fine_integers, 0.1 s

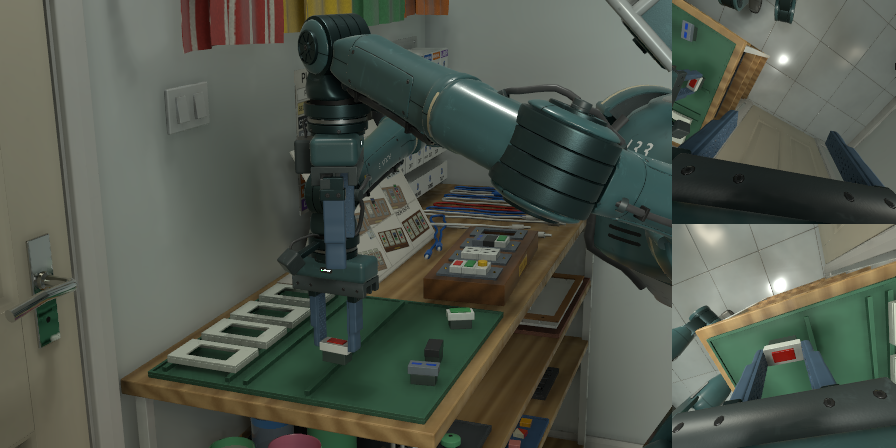R 494 -33 912, 0 2 -100, 91 -41 -1, 43. L 462 207 1122, 0 0 -100, 0 100 0, 110. Base. Camera 373 1166 1396, 9 -96 -26, -100 -9 -3
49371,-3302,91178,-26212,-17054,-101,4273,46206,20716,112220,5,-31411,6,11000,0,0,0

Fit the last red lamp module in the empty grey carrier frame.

47391,-7877,92997,-27047,-15725,41,3326,46193,20707,112245,9,-31415,2,11000,-13,4,-2
